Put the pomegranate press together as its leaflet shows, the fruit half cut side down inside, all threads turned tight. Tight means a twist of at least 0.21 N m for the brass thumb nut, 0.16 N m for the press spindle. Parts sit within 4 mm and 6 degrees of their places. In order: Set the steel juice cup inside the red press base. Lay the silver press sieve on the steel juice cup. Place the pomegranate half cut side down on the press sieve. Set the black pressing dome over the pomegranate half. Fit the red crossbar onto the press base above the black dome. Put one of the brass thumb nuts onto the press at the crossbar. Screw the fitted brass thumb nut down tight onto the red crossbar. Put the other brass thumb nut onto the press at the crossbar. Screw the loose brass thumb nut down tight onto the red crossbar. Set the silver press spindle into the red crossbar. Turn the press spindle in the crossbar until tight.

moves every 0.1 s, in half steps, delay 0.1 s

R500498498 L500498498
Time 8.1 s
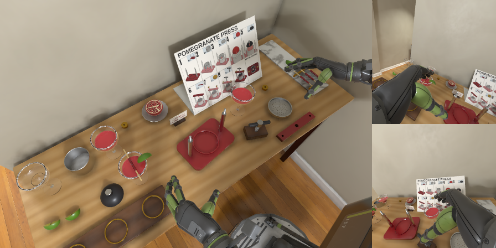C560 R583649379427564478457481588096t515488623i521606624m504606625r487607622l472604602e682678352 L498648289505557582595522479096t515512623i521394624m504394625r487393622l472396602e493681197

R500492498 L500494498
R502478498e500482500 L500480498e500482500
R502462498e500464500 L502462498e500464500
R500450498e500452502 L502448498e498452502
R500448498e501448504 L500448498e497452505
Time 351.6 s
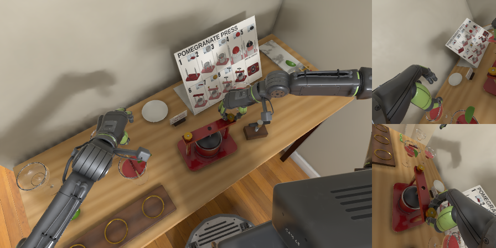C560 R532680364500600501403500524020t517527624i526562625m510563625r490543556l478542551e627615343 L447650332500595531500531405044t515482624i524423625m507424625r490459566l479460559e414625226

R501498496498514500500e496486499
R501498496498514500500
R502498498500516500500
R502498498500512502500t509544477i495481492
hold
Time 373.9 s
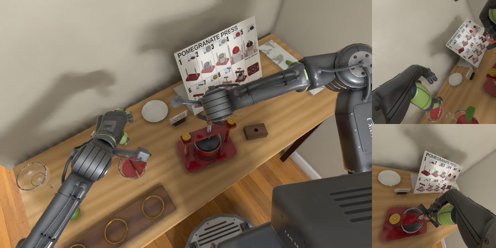C560 R511657352501600497515503599000t515542624i524551625m506551625r490541561l478540556e581593340 L446650332500595531500531405044t515482624i524423625m507424625r490459566l479460559e414625226

R502498500500488502500
R502498498500488502500
R502498498500488502500
R502498500500488500500e508498501
R502500500500486500500
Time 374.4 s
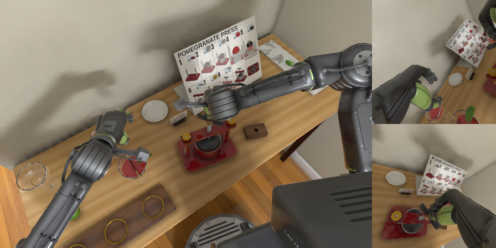C560 R511657352500600497503503600000t515542624i524551625m506551625r490541561l478540556e584594341 L446650332500595531500531405044t515482624i524423625m507424625r490460566l479460559e414625226

R502498500500486502500
R502498500498488502500
R502498500498488500500
R502498498500486500500
R502498498500486502500
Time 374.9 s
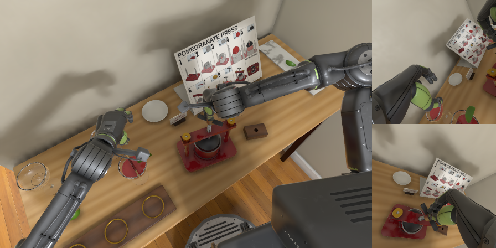C560 R510657353500600496491504599000t515542624i524551625m506551625r490541561l478540556e587594342 L447650332500595531500531405044t515482624i524423625m507424625r490460566l479460559e414625226

R502498500500488502500
R502500500500488500500
R502500498500488500500
R502502498500492502500
R502504500498496502500
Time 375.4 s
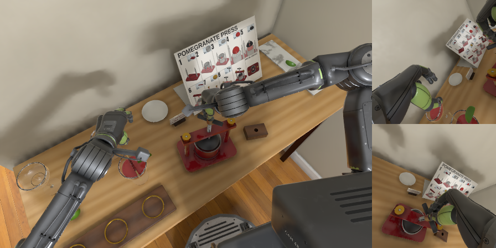C560 R510657353500600496479504598000t515542624i524551625m506551625r490541561l478540556e589596343 L446650332500595531500531405044t515482624i524423625m507424625r490460566l479460559e414625226

R504508499
R504510497500500500500
R504498497t501508497i499496498m500497498
Rt501513495i498493497m499494497r500500499l501501498
Rt501514494r500501498
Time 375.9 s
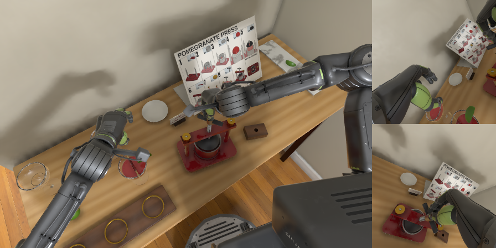C560 R510658353500600495478505597000t515543624i524551625m507550625r490541561l478540556e590597343 L446650332500595531500531405044t515482624i524423625m507424625r490459566l479460559e414625226

Rr500501497l501501498
Rl500500498
Rr499501498l500500498
R504496499t501510497i499494498m500495498r499501497l500500498
R504492499t500502500i500498500m500499500l500501498
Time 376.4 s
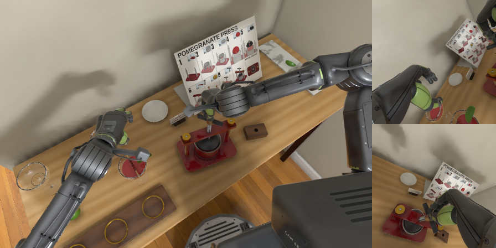C560 R510658353500600495478504597000t515544624i523551625m506550625r490542557l479541552e590597343 L447650332500595531500531405044t515482624i524423625m507424625r490460566l479460559e414625226

R502488500t500502499r500500501l500501500
R502488498t500502499m500499500r500499503l500500502
R502488498r500499504l501499504
R504486497m500499499r500499504
R504488499l501499502
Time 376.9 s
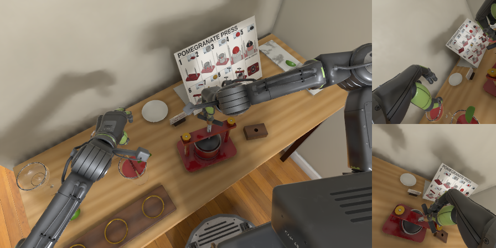C560 R510655353500600495478504597000t515542624i524550626m506550626r490542559l478541554e590596343 L446650332500595531500531405044t515482624i524423625m507424625r490459566l479460559e414625226

R504490499l500499501
Rt500504499
Ri499498499
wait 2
Rt501505499m500498499
hold
R502498500502500500500t500502499i500500499m501500500
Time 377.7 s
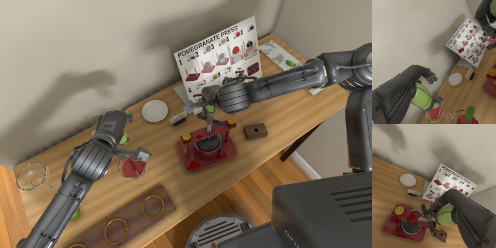C560 R510654353500600495478505597000t515543624i524551626m506551625r490541561l478540555e591595342 L446650332500595531500531405044t515482624i524423625m507424625r490460566l479460559e414625226

R500498500506500501500t500488501i502512502m501513502r500500502l501500501
R496498499510500503500t500472501i502524502m500523501l501499502
R495498497515500504500t500467500i500530500m500526500r500500502l501499503
R495498495519502503500m499523499r500500502l500500502
R495498493521502503500i498513498m500514499r500500502l500500502
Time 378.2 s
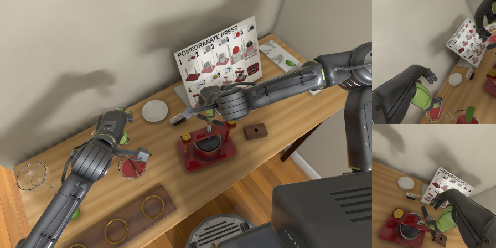C560 R509654353498600504478495597045t515515625i525577627m507575626r490541563l479539558e589594342 L446650332500595531500531405044t515482624i524423625m507424625r490459566l479460559e414625226

R495498491521500505500
R495498491521500505500r500499501
R497498490521500503500r500499501
R495496491521500503500e474486488
R495498491521502505500e472488488
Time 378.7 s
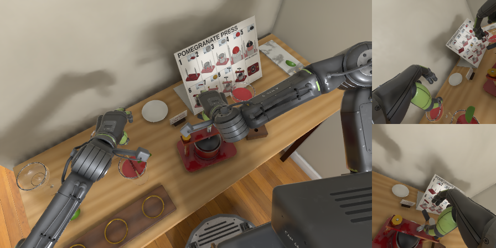C560 R506653352495597524479475595062t515508624i524585625m507585625r490540566l479539559e584592340 L446650332500595531500531405044t515482624i524423625m507424625r490460566l479460559e414625226

R495502491519502505500e472494490
R497506492517500504500
R500506498512500502500
R500508500506500501500
R500510502
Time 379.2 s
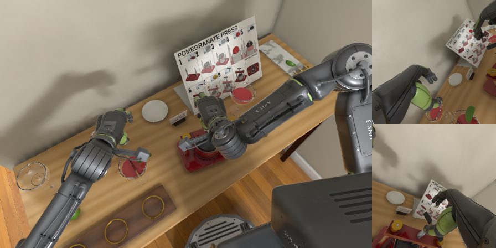C560 R504654351492592539481460590062t515508624i524585625m507585625r490540566l479539559e578590337 L446650332500595531500531405044t515482624i524423625m507424625r490460566l479460559e414625226

R501512504502500500500
R501512504
R503512504
R503510504
R503508504
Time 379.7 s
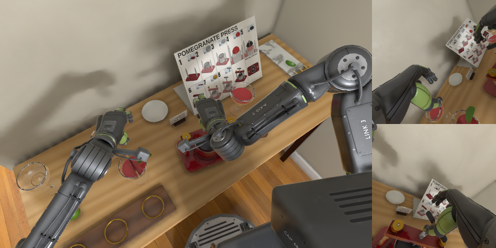C560 R504658353492591540481459589062t515508624i524585625m507585625r490540566l479539559e576592338 L446650332500595531500531405044t515482624i524423625m507424625r490460566l479460559e414625226

R503506504
R502502502
hold
hold
R493498521500502502500
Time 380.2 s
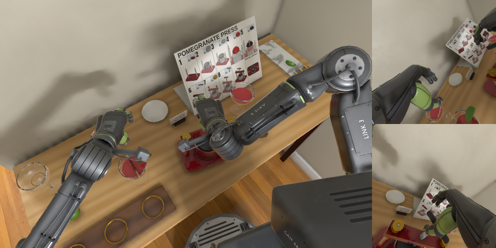C560 R504659353492591540481460589062t515508624i524585625m507585625r490540566l479539559e576593339 L446650332500595531500531405044t515482624i524423625m507424625r490459566l479460559e414625226

R486498544e501508506
R501498563e518506510
R525498565e540506512
R555498549e558502512
R574498522e568498509
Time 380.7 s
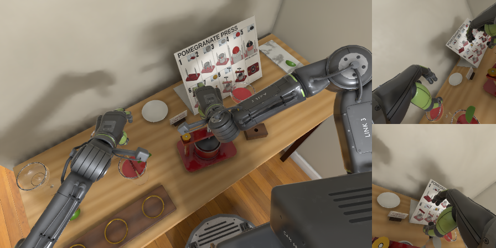C560 R505660367492592539482460590063t516507624i524585625m507585625r490540566l479539559e580595341 L446650332500595531500531405044t515482624i524423625m507424625r490459566l479460559e414625226

R575498485t497500500e557492502
R562500453t496499500e534490497
R531500433t496499500e499488494
R498500426t497498500e462490491
R463502439t499497500e434496489
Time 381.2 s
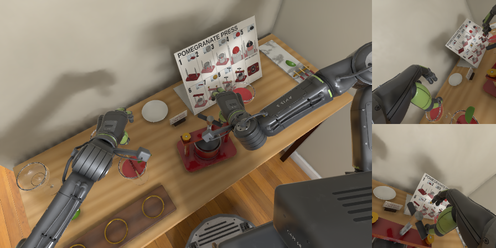C560 R519660358491591540482459590060t514511625i524585625m507585625r490540566l479539559e592593341 L447650332499595531500531405044t515482624i524423625m507424625r490460566l479460559e414625226

R440502460e424502489
R432500493
R437498525t502498500
R461498554t503499500
R489498568t504501500
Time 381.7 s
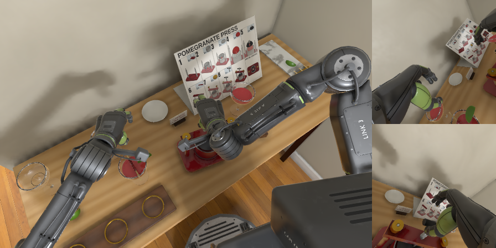C560 R503660355492591540482460590064t512506624i524585625m507585625r490540566l479539559e576594339 L446650332500595531500531405044t515482624i524423625m507424625r490460566l479460559e414625226

R524498567e538506513
R552498553t502504500e556498510
R570498522e564494507
R575500489t497502499e561492503
R562500455t496500499e536490497
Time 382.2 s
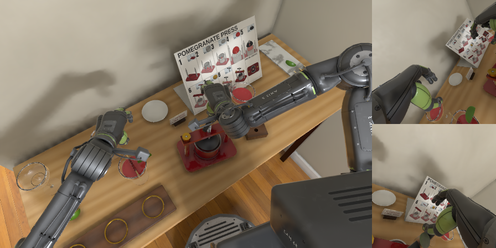C560 R512660368492592539482460590060t519510625i524585625m507585625r490540566l479539559e587595342 L446650332500595531500531405044t515482624i524423625m507424625r490459566l479460559e414625226

R537500434t495499499e503488493
R500500427t496497500
R466500434t498496500
R441502458
R430500488t501496500
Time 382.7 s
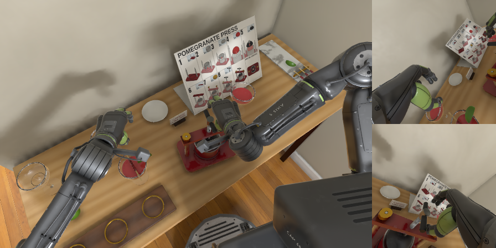C560 R514661352491591540482459589060t512510624i524585625m507585625r490540566l479539559e585593340 L447650332500595531500531405044t515482624i524423625m507424625r490460566l479460559e414625226

R439500525t502497501e455510494
R457498553e482510501
R489498568t503501501e511512508
R520498570t503503501e538510515
R550498552t502505500e557504514
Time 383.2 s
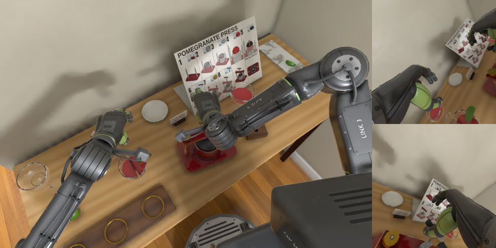C560 R503661363492592539482460590066t515504624i524585625m507585625r490540566l479539559e576595340 L446650332500595531500531405044t515482624i524423625m507424625r490459566l479460559e414625226

R570498526t500505500e566496509
R574498492t497503500
R565500458t495500500
R537500434
R505500424t497498499e466488491
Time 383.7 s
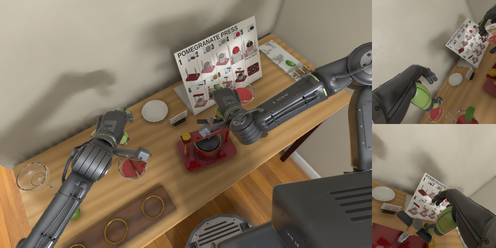C560 R518661363491591540482459590059t516511625i523585625m507585625r490540566l479539559e592594342 L447650332500595531500531405044t515482624i524423625m507424625r490460566l479460559e414625226

R469502436t498497499e436490487
R443502456t499496499
R432500487t501496500
R434498519
R457498551t503499500
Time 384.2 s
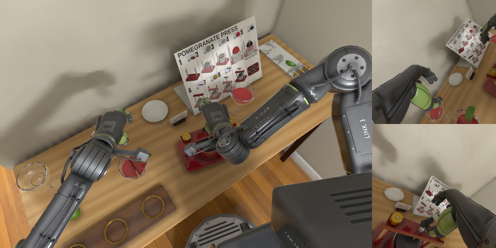C560 R506662352492591540482459589063t512507624i524585625m507585625r490540566l479539559e577594340 L446650332500595531500531405044t515482624i524423625m507424625r490460566l479460559e414625226

R486498569t503501500e509510509
R520498570t503502501e536504511
R548498556t502503501e556500512
R568498527t500504501e564496509
R576498495t497503500
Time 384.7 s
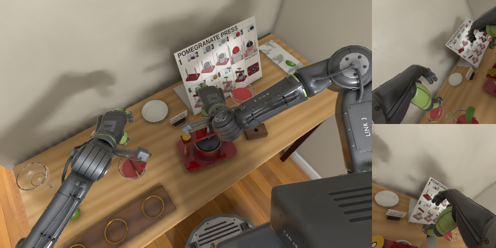C560 R508662368492592539482460590062t519508625i524585625m507585625r490540566l479539559e582596342 L446650332500595531500531405044t515482624i524423625m507424625r490460566l479460559e414625226

R563500459
R541500436t496499499
R506500426t497497499e468488490
R474502431t498497500e438490487
R461502453t499496500
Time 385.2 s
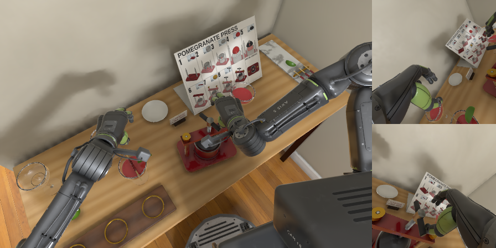C560 R517662355491591540482459589059t514511624i523585625m507585625r490540566l479539559e589594342 L447650332500595531500531405044t515482624i524423625m507424625r490460566l479460559e414625226

R460500475t500497500
R479498491t501498500
hold
Rt502499500
R504498497t503500500
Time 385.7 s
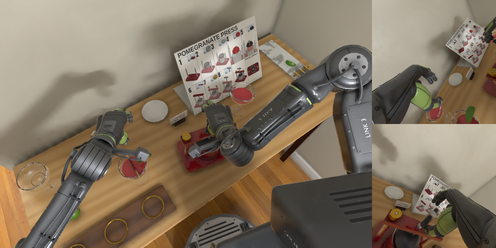C560 R511662351492591540482459590063t513507624i523585625m507585625r490540566l479539559e579594340 L447650332500595531500531405044t515482624i524423625m507424625r490460566l479460559e414625226

R502498498498500500500t502501500
R500500500490498497500
R501502504479496495500
R503504508471496494500t501502500
R503506508467496493500
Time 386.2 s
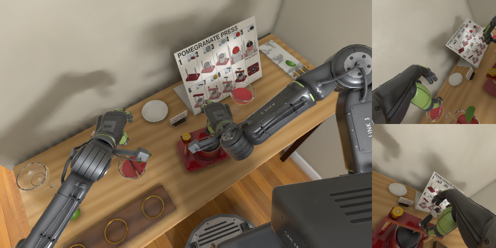C560 R510663351494595529479470593063t514507624i524585625m507585625r490540566l479539559e582595341 L446650332500595531500531405044t515482624i524423625m507424625r490460566l479460559e414625226

R503506506465496493500e527510508
R503506506467498493500
R503504504477508495500
R502502502486520498500t500499500
R502500500494528499500
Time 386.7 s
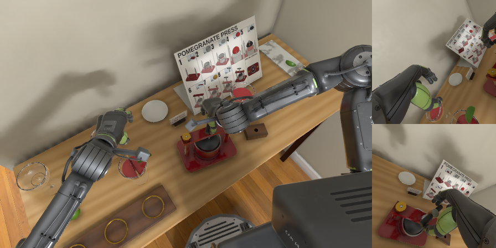C560 R511666351499600502481498598061t515509624i523585625m507585625r490540566l479539559e588597343 L447650332500595531500531405044t515482624i524423625m507424625r490460566l479460559e414625226

R502498500498532500500
R502498500500536500500
R502500500500536500500
R502500500500534500500e466496491
R504498499500534500500t501501501
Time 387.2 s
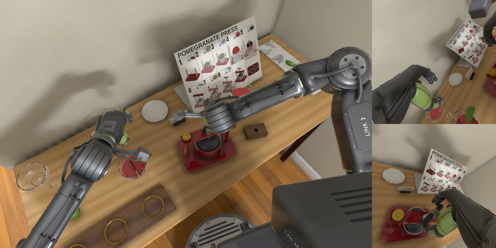C560 R511666352500600500512500599062t514508624i523585625m507586625r490540566l479539559e580598342 L446650332500595531500531405044t515482624i524423625m507424625r490460566l479460559e414625226

R504498501500536500500
R504500499500536500500
R504498499500534498500t501501500
R504498499500534498500t501503500i500498500m499498500
R504498499500530500500t501509499i500495500m499495499r500500498l500501498
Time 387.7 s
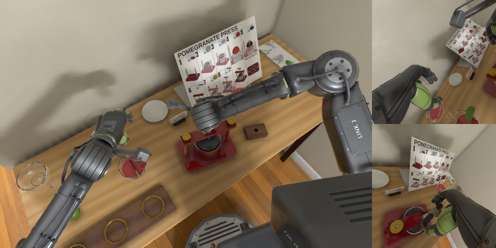C560 R511666352500600500543500590062t514508625i523585625m507586625r490540566l479539559e573598340 L446650332500595531500531405044t515482624i524423625m507424625r490460566l479460559e414625226

R504498499500526500500t501514499i500492500m499492499r500500497l501500497
R504498499500522500500i500494500l501501497
R504498499500520500500t502508500i500499500m499495500r500500497l501501497
R504498499500518500500t503502500i500503500m499497500r500500497e485500494
R504498499500518500500t503500500i500504500m499498500l500500498
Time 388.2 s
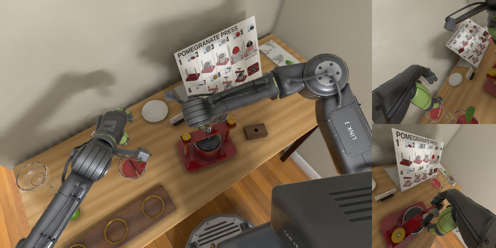C560 R511666352500600500562499579052t512515624i523579625m507585625r490540562l479540555e568600339 L447650332500595531500531405044t515482624i524423625m507424625r490460566l479460559e414625226

R504498499500514500500t503499500i500503500r500501498l500501498
R504498499500510500500t504499500i500503500m499499500l500500499
Rt504498500r500501500l500500501
Rr500500502l500499502
R502498498l500499502
Rt504499501i500501500r500500502l501500502
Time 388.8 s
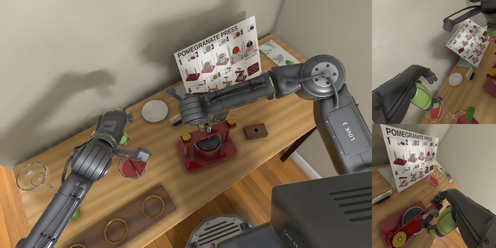C560 R511666353501600501568499574058t511511624i524584625m508585625r490541561l478540555e566600339 L446650332500595531500531405044t515482624i524423625m507424625r490460566l479460559e414625226

Rm499500500r500500502
R504498497498506502500t504499500l500500502
R504498497498510502500r500500502
R504500497498510502500
R504500497500510500500m498499500
R504498497
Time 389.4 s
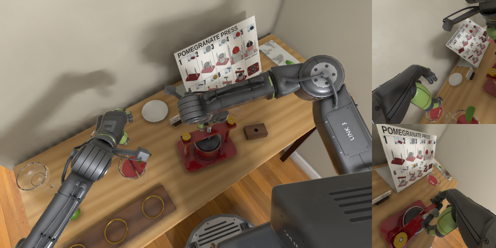C560 R511666352500600500571500570060t511510624i524584625m508586625r490541564l478540558e566600339 L446650332500595531500531405044t515482624i524423625m507424625r490460566l479460559e414625226

hold
hold
R504496497500490502500t504499501i500501500m498499500l501500501
R504496497500478502500t504497501i500503500m498501500r500499501
R504494497500472500500t503495500i500505500m499503500
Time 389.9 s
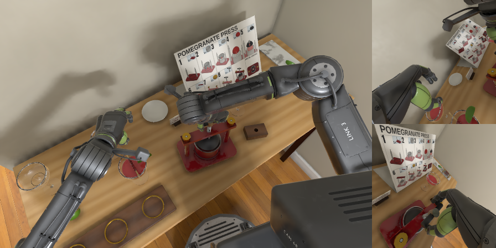C560 R511666352500600500570500571061t512510624i524585625m507586626r490541564l478540558e566600339 L446650332500595531500531405044t515482624i524423625m507424625r490460566l479460559e414625226

R504494497500472500500t501495500i500505500m500504500r500500501l500500501
R502494498500472500500
R502494500500476500500
R504484499500486500500
R504474499e507482493
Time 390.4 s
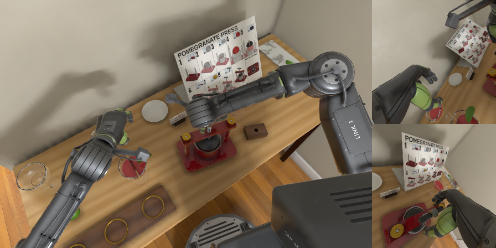C560 R511665352500600499550501587071t515504624i524590625m507590626r490540566l479539559e571599340 L446650332500595531500531405044t515482624i524423625m507424625r490460566l479460559e414625226

R510460501502496502500
R521452503506494501500
R536446509508488503500
R546444514510482503500
R559444518515478504500
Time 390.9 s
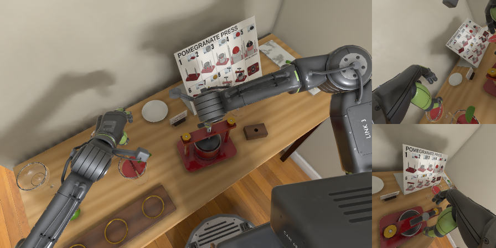C560 R515655353499600503543498590071t515504624i524590625m507590626r490540566l479539559e578592339 L446650332500595531500531405044t515482624i524423625m507424625r490460566l479460559e414625226

R565444519517474504500
R568444521517472504500e599478488
R568444521517472504500
R568446521519474503500
R567446519519474503500
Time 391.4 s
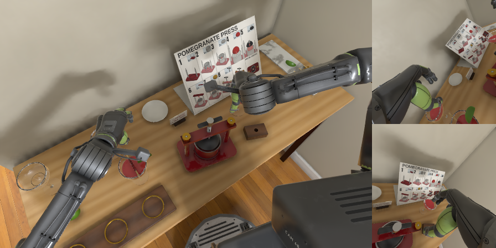C560 R531640359493598516521486597071t515504624i524590625m507590626r490540566l479539559e604586337 L447650332500595531500531405044t515482624i524423625m507424625r490460566l479460559e414625226

R561452518515476504500
R553460515512480502500
R538470511510486501500
R525480507506492501500
R510490503502496502500
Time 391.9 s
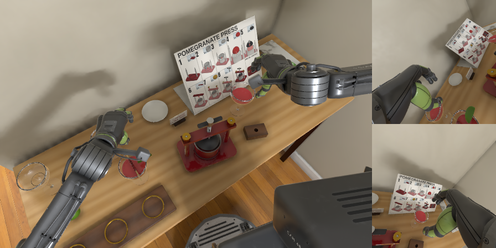C560 R545629364486595527501473596071t515504624i524590625m507590626r490540566l479539559e628591332 L447650332500595531500531405044t515482624i524423625m507424625r490460566l479460559e414625226

R504496499
R502498498
hold
hold
hold
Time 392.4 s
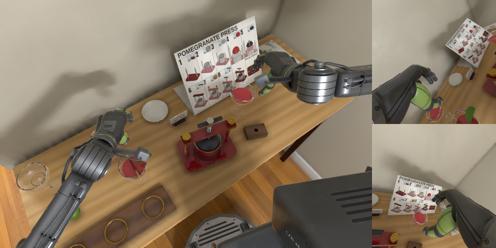C560 R546628365485595527500472596071t515504624i524590625m507590626r490540566l479539559e630592331 L446650332500595531500531405044t515482624i524423625m507424625r490460566l479460559e414625226

hold
hold
hold
hold
hold
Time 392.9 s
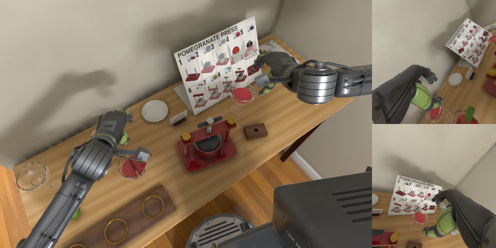C560 R547628365485595527500472596071t515504624i524590625m507590626r490540566l479539559e630591331 L447650332500595531500531405044t515482624i524423625m507424625r490460566l479460559e414625226

done
